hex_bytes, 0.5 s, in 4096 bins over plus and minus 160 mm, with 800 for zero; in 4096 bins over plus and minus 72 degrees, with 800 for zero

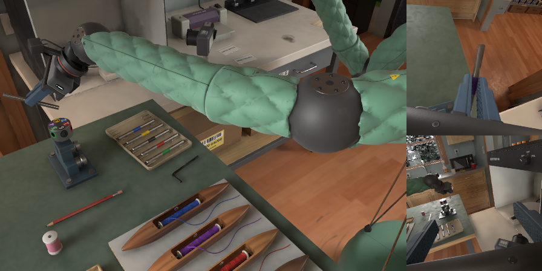R 139 320 1145, -92 7 -38, -38 -2 92, 110. L -396 469 703, -78 62 -6, -16 -11 98, 9. Camera 643, 0 64 77, 100 0 0

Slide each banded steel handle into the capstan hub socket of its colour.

8008017FE8008008000008DF5AB8A37B089C877FFF
